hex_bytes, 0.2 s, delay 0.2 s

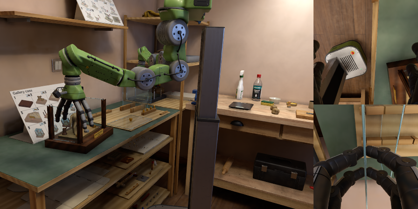R -134 314 2104, -11 99 4, -48 -2 -88, 0, tips 18 -7 146, 18 6 146, -18 6 146, -18 -7 146. L -316 310 970, 0 100 0, -87 0 49, 126, tips 18 74 147, 18 -74 147, -18 -74 147, -18 74 147. Base. Camera 1356, 1 23 97, 100 -4 0

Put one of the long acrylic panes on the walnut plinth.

7D38066AE800800800FF6800800800800800800800800800800800800800800800800800800000800800800800800800800800800800800800800800800
